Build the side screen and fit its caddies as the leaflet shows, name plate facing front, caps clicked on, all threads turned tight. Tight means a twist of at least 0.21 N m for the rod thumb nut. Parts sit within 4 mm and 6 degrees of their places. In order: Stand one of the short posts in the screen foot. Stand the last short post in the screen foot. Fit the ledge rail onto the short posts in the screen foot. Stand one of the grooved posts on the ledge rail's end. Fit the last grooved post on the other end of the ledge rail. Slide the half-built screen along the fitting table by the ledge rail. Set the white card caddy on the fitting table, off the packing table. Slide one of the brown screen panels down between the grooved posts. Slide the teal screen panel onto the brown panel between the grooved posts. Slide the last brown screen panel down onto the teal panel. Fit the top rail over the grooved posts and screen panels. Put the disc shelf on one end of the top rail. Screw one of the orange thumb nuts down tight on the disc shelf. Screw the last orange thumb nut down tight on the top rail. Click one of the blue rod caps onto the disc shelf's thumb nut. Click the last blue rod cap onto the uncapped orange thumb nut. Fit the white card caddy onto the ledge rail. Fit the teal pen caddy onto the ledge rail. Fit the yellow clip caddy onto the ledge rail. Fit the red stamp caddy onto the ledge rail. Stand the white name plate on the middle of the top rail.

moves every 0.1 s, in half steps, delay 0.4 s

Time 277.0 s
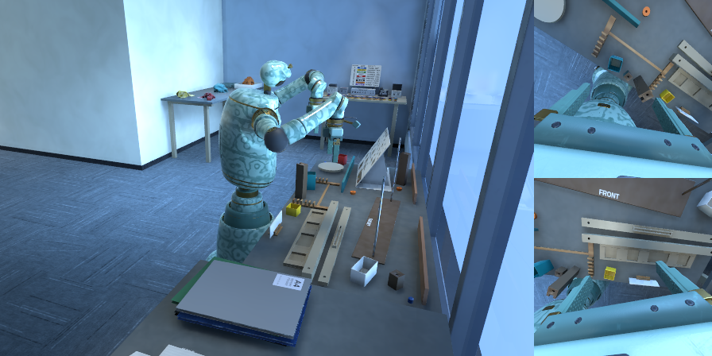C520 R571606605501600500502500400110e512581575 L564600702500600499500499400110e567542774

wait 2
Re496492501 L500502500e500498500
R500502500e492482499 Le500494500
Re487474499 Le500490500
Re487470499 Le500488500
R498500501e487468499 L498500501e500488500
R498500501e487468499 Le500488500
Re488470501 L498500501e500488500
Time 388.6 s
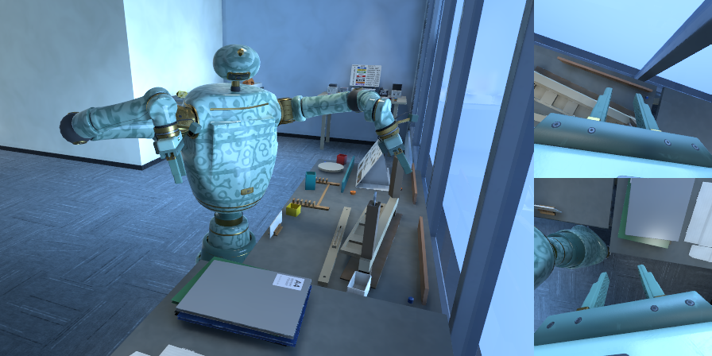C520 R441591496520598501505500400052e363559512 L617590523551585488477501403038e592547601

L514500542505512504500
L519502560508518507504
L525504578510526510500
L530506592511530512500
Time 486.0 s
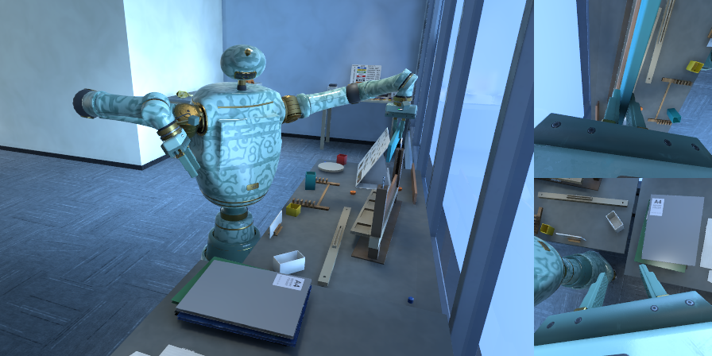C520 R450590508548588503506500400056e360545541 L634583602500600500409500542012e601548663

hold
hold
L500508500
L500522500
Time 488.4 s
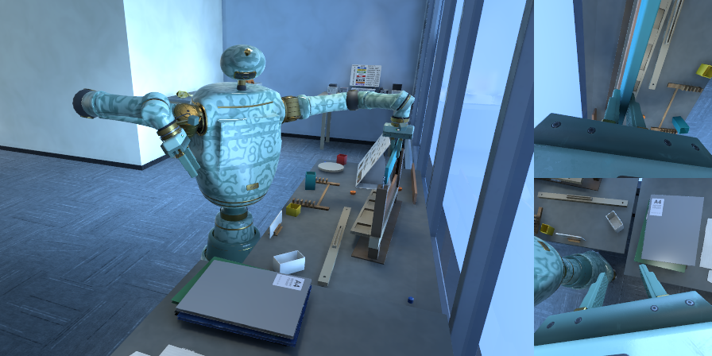C520 R450590509548588503506500400056e360545541 L634603601500600500409500542012e602556665

L496500498
L497500500498500501500
hold
hold
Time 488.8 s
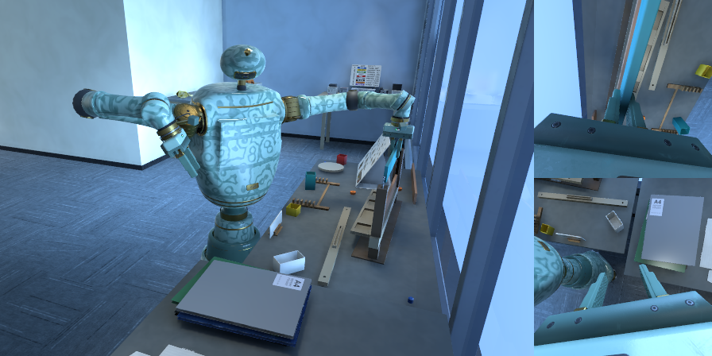C520 R450590509548588503506500400056e360545541 L634603601499600497410501543012e601557666

L500502500
L502504499
L500508500
L501508502
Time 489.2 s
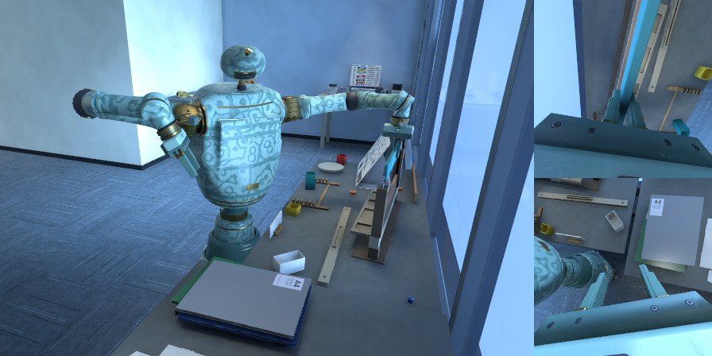C520 R450590509548588503506500400056e360545541 L633603601499600496410500543012e601557667

L501506504
L500502507
L499504506
L498508504
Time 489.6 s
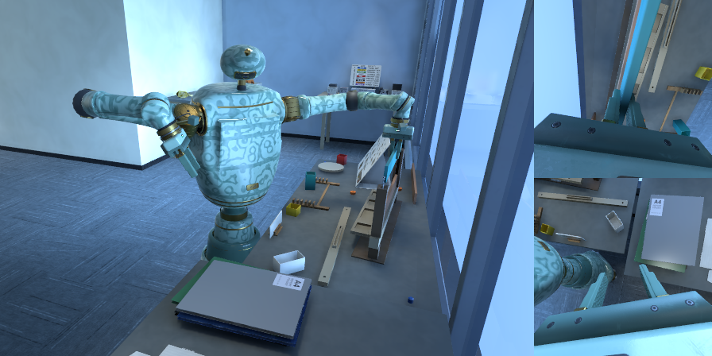C520 R450590509548588503506500400056e360545541 L633604601499600496410500543012e601557666

L498512501
L498510501
L500504500
hold
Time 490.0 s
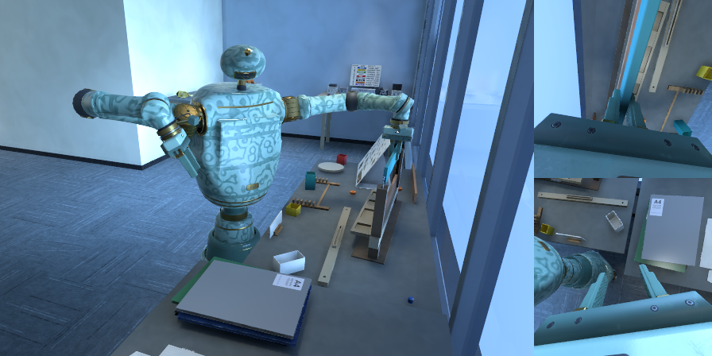C520 R450590509548588503506500400056e360545541 L634606601499600496410501543012e601558667

hold
hold
L498508501
L498522501
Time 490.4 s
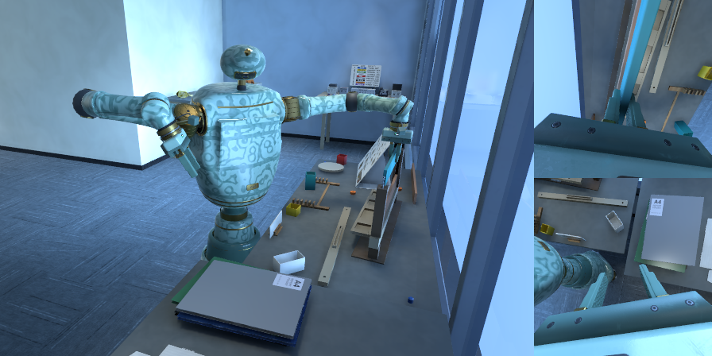C520 R450590509548588503506500400056e360545541 L634608601499600496410500543012e601558667

L500542500502500499500
L499560498
L499572498502500499500
L499576498502500499500
L500570500
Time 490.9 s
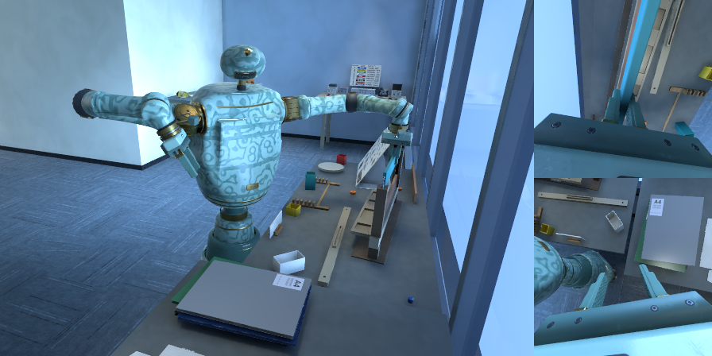C520 R450590509548588503506500400056e360545541 L634611601499600496410500543012e601559668

L500560500e503508490
L498544501
L500528500
L498516501
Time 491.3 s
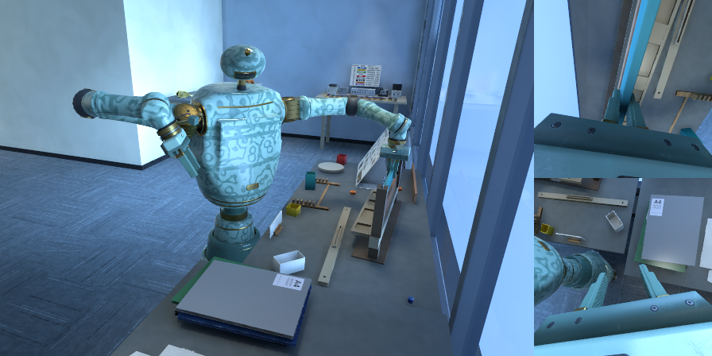C520 R450590509548588503506500400056e360545541 L634627601499600498410500543012e602563666

L500508500
hold
hold
hold
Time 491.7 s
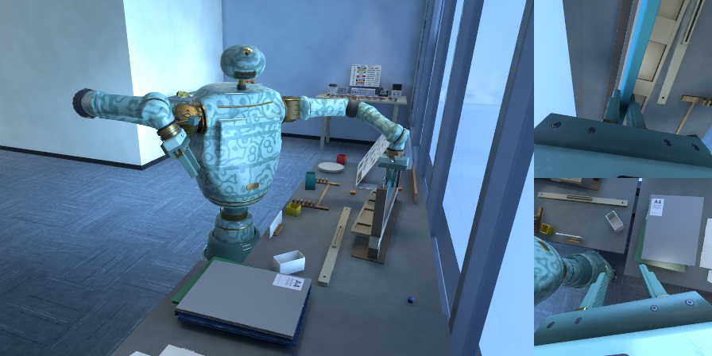C520 R450590509548588503506500400056e360545541 L634636601500600498410501543012e602565665

L498500501500500500516
hold
hold
hold
hold
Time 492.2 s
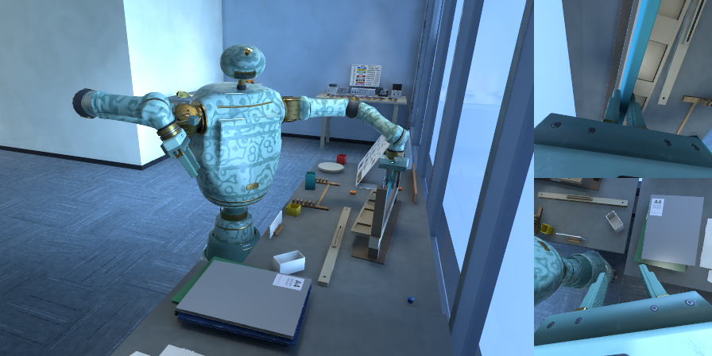C520 R450590509548588503506500400056e360545541 L634636601500600498410501543012e602565664

hold
L500490500
L500478500
L500460500
L500444500500500500503
L500426500
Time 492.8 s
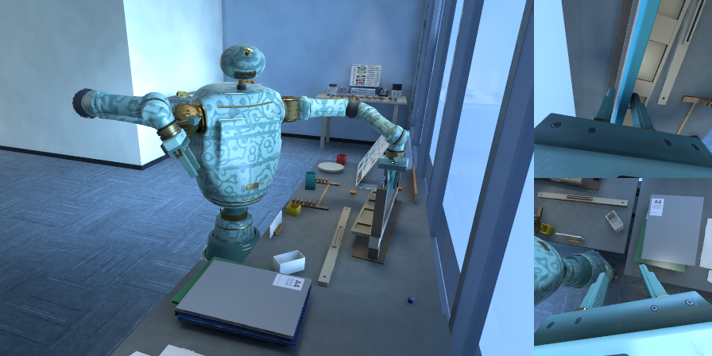C520 R450590509548588503506500400056e360545541 L634636601500600498410501543028e602565664

L500412500500500500504
L500402500
L500398500500500500503
L502394499
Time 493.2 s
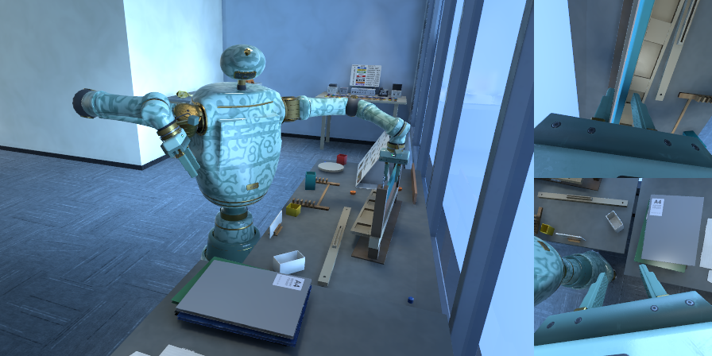C520 R450590509548588503506500400056e360545541 L634627601500600498410501543031e602563666

L502392499
L502402499e498462484
L500418500
L500440500
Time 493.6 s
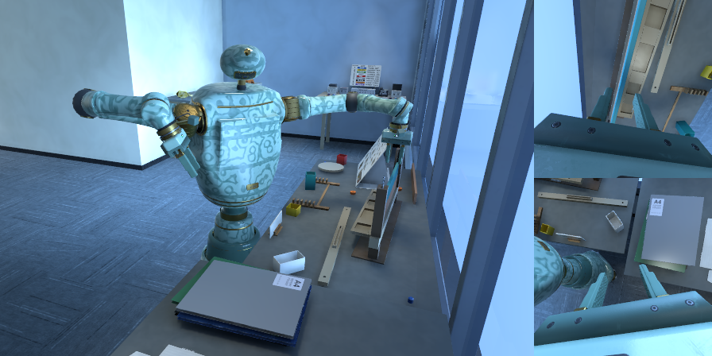C520 R450590509548588503506500400056e360545541 L634606601500600497410501543038e601559667

L500462500
L500482500
hold
hold
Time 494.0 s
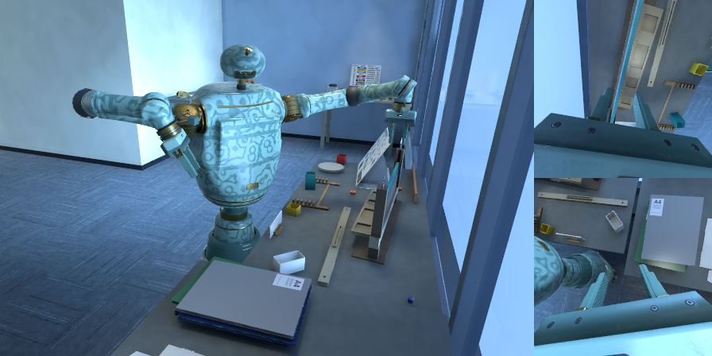C520 R450590509548588503506500400056e360545541 L634587601500600497410501543038e601552664

hold
B499502500
B497504499
B494508498
L500498503500498500500 B492511497
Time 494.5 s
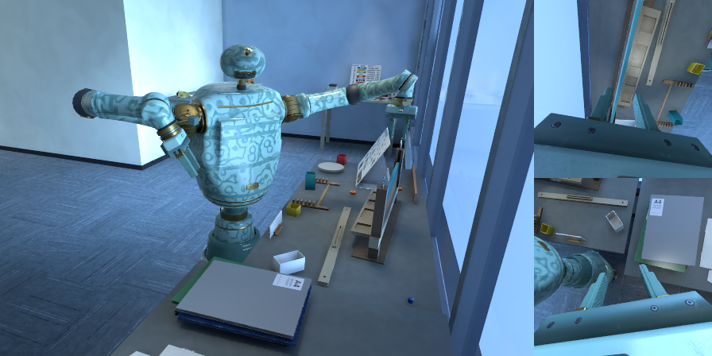C520 R450590509548588503506500400056e360545541 L634584601500600498410501543038e601550663

B490515496
B487518495
B485521495
L500500503 B483524494
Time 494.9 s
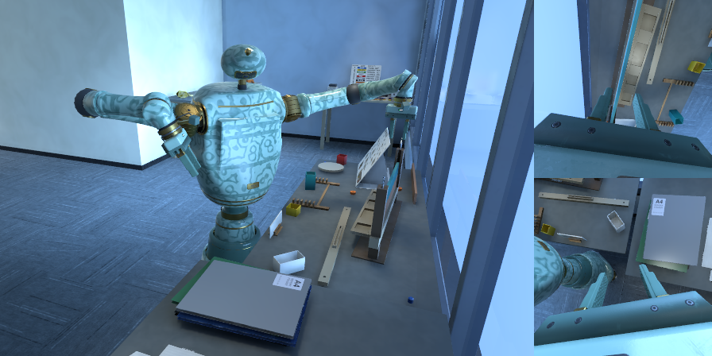C520 R450590512548588503505500400056e361545545 L635584604500600498410501543038e602549666

B481527493
B479529493
B477532492
B476534492
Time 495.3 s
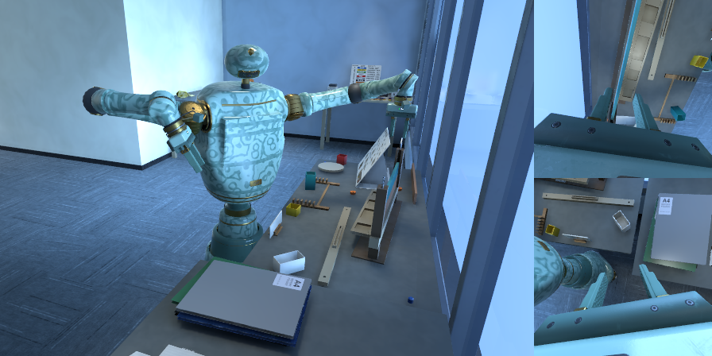C520 R452590523548588502504500400056e363545557 L638584611500600498410501544038e607549674

B474536491
B473538491
B472540490
B471541490
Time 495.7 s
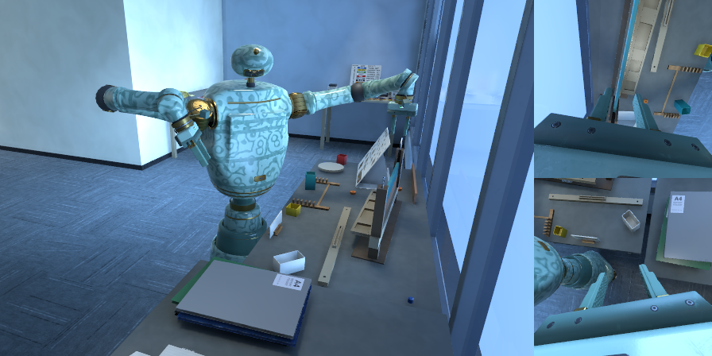C520 R455590539548588501502500400056e367545575 L643584623500600498411501547038e613549686

B470542489
B470543489
B469544489
B469544489
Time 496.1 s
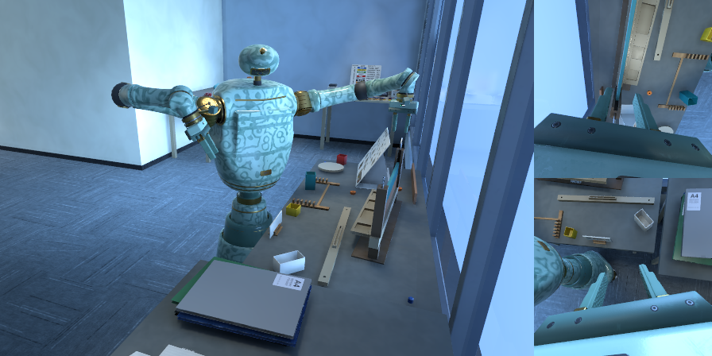C520 R459590558548588500499500400056e372545597 L649584637500600498413501549038e621549701

B469544489
B470543490
B470543490
B470542489
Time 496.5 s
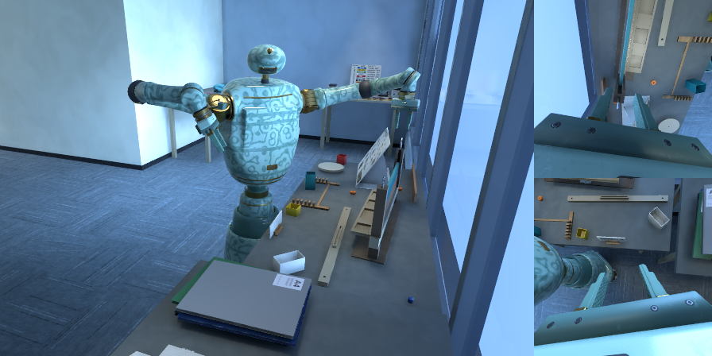C520 R465590580548588498496500400056e379545622 L657584652500600498414501552038e631549718

B471541489
B472539490
B473538491
B474536492
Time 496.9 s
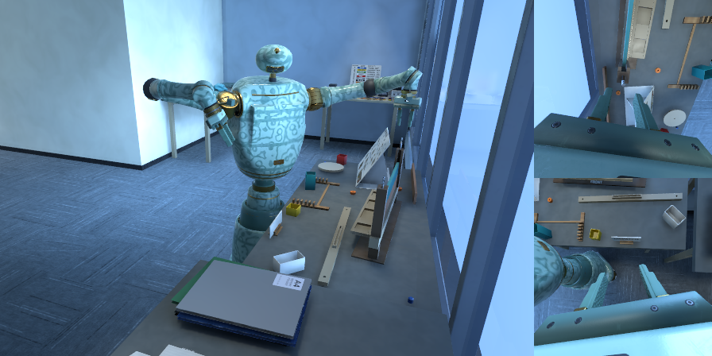C520 R470590598548588497493500400056e384545639 L664584666500600498416501554038e639549730

B476534492
B478532492
B479529492
B481526493
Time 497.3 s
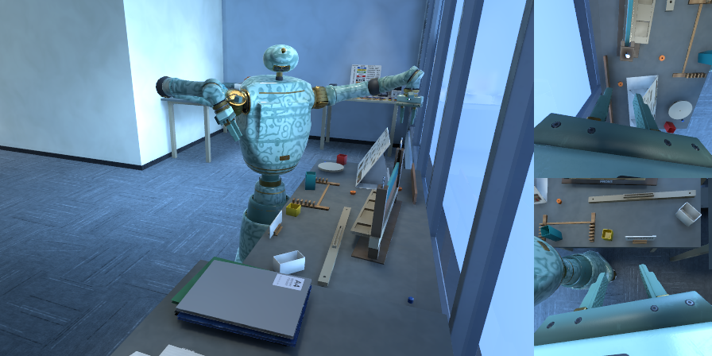C520 R476590620548588495490500401056e393545666 L673584681500600498418501557038e650549747

B483524494
B485521495
B487518496
B490514497
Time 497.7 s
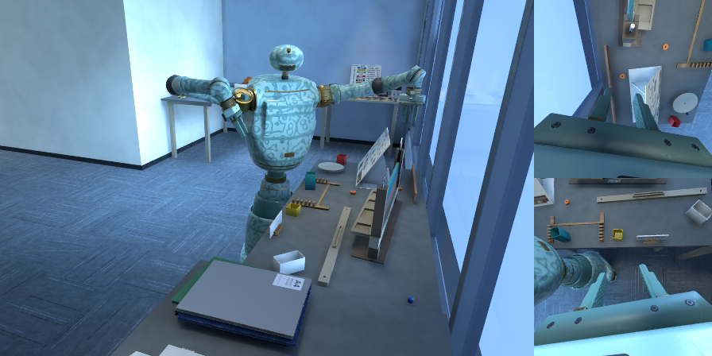C520 R481590633548588494488500401056e397545679 L678584690500600498419501558038e656549756

B492511497
B495508498
B497505499
hold
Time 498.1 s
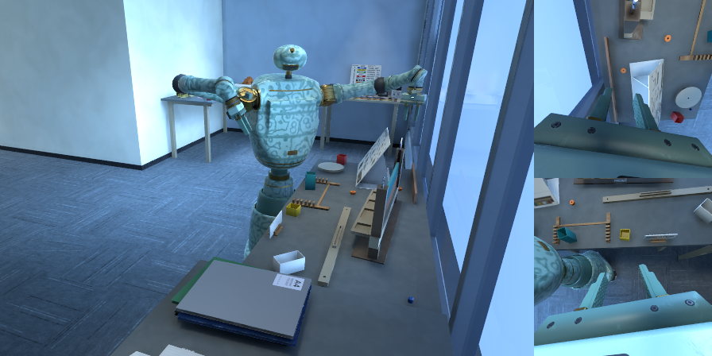C520 R484590643547588493486500401056e403545693 L683584697500600498420501560038e663549764

hold
hold
L504508505500498500500
L510520510
